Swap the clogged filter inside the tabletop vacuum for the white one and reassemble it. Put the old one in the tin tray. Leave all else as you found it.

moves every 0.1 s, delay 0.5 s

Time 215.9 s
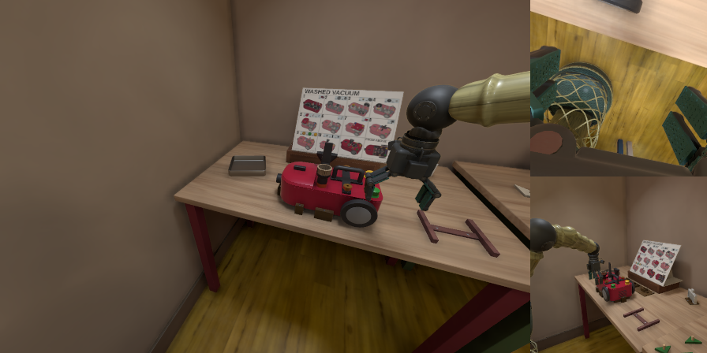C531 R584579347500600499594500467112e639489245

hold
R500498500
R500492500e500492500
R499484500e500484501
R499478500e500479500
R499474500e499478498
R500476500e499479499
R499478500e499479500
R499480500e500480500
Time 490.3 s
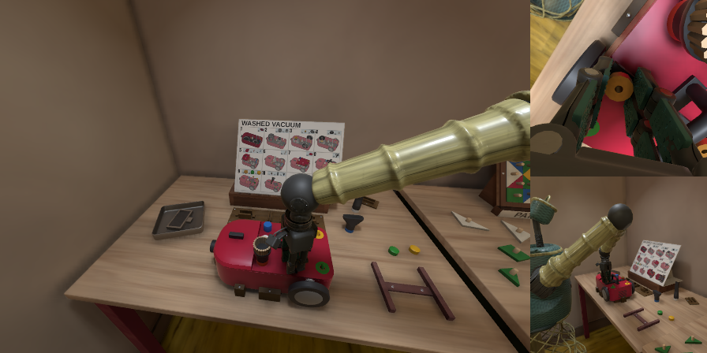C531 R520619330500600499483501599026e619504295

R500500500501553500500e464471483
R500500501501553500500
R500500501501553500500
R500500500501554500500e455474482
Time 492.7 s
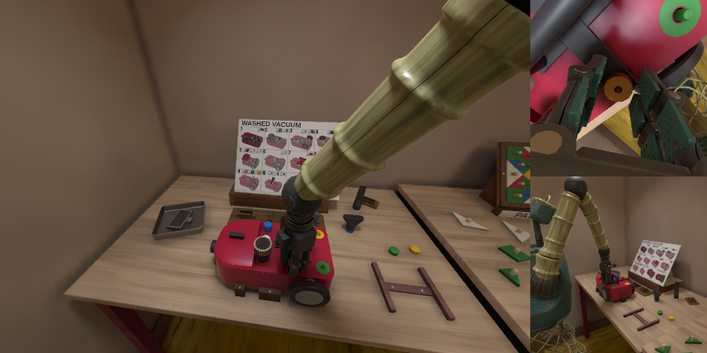C531 R520619330500600500559501420038e565465272

R499500500500447500500e542527518
R499500500500447500500
R500500500500448500500e537530517
R500500500500447499500
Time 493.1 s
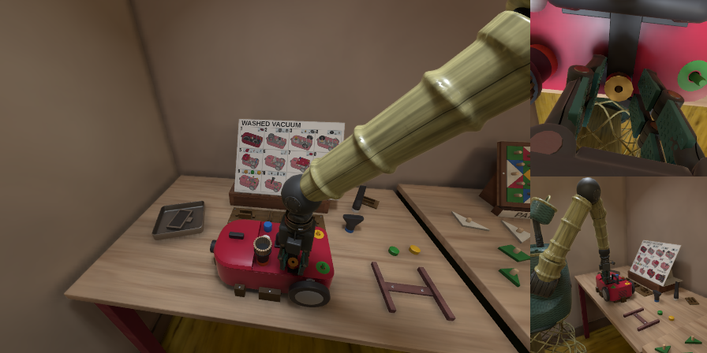C531 R520619330500600500598500478038e581471278

R500501500500447499500e530531515
R499501500500447500500
R500500500499448500500e525529513
R500500500500447499500e522528513
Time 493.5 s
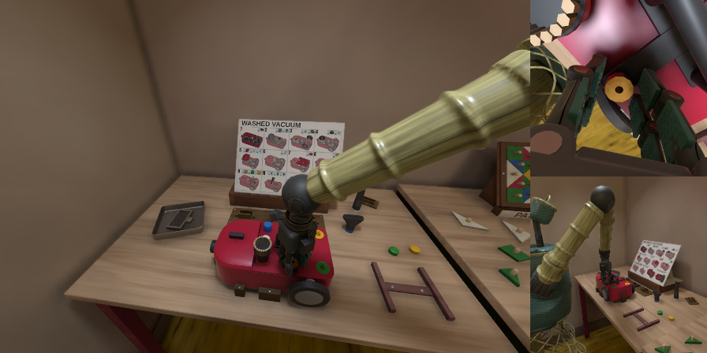C531 R520619330499600500583500556038e600483286

R499501500500447500500
R499501500500448500500e517527510
R500500500500447500500
R500500500500447499500e513525510
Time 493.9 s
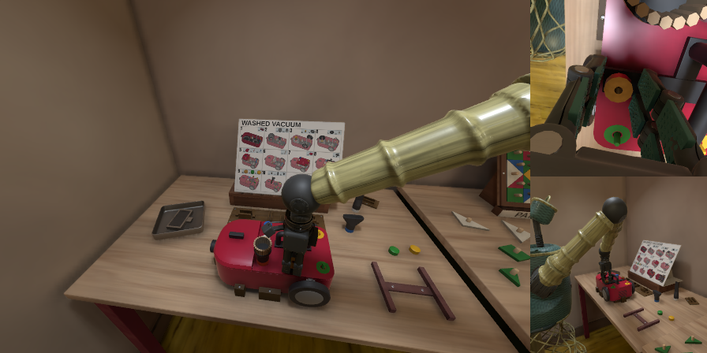C531 R520619330500600500517500599038e613496292

R499500500500446499500
R499500500500447500500e511524508
R499500500500447500500
R500500499500448500500e510521506
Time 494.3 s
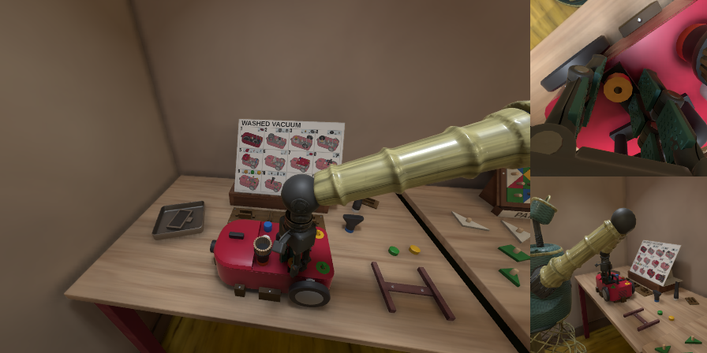C531 R520619330500600500440500580038e622508297

R500500499500453500500e508521506
R500501500500462499500
R500500500500478499500
R499500500
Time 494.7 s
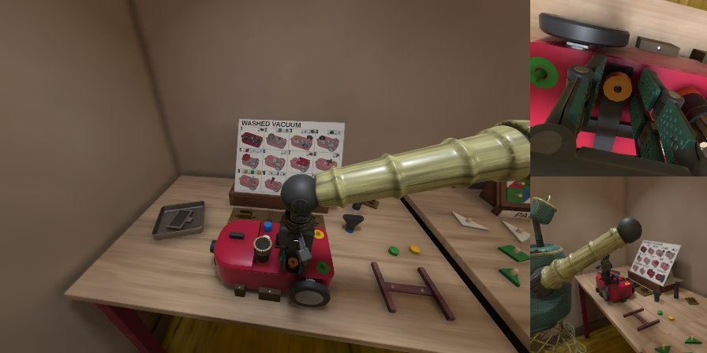C531 R520619331500600500401500512038e628519301

R499500500
hold
R500500500500500500480
hold
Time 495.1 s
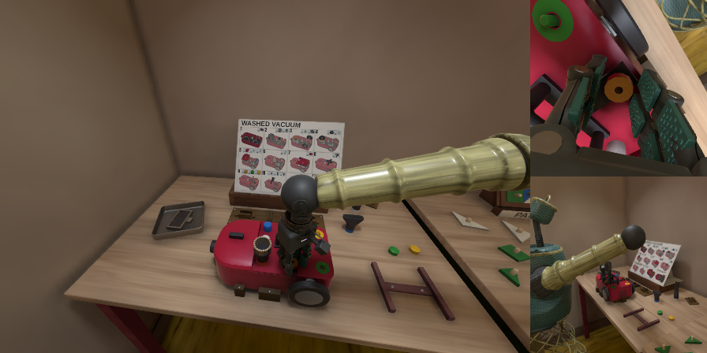C531 R520619330501600500414501449038e631527303

R500499500500503500500
R500499501500516500500e499497499
R500499501500531500500
R500499501500543501500e493485495
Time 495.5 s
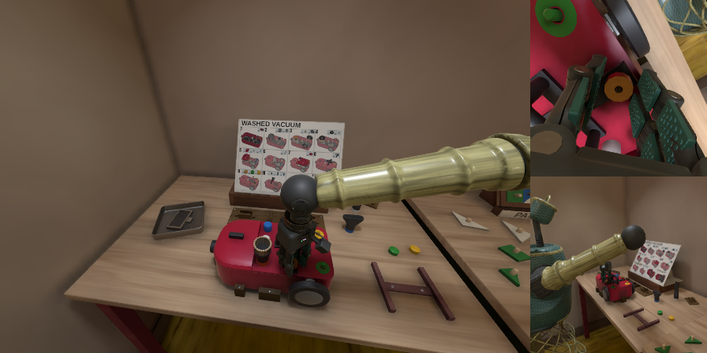C531 R520619330501600500414501448038e631527303

R499499500500551501490
R499499500500553501500e491479493
R499499500500553501500
R499499500500553501500e490479492
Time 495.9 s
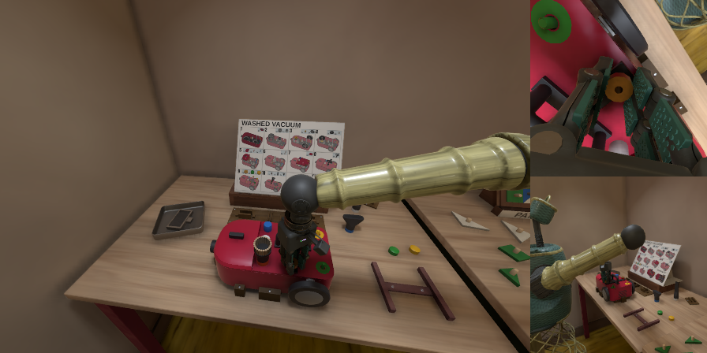C531 R520619331501600500407501463025e631526303

R500499500501554501500
R500499500501553501500e488477490
R500499500501552501500
R500499500501553501500e484475488
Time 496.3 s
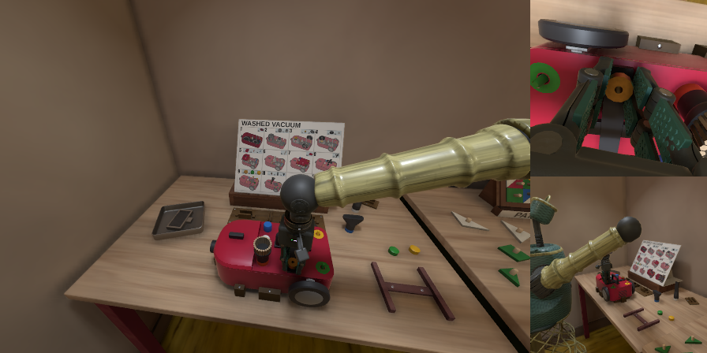C531 R520619331501600500407501537025e627518301

R500499500501553501500
R500499501501553500500e479472487
R500499501501554500500
R500499501501554500500e472469485
